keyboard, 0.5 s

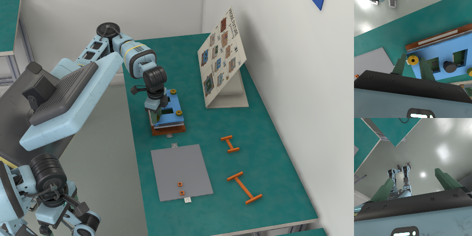R -287 990 620, 0 100 0, -29 0 -96, 110. L -78 1250 1284, 0 100 0, 36 0 93, 36. Base. Camera 1337, 0 70 72, 100 0 0

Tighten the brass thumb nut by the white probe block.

L> q59
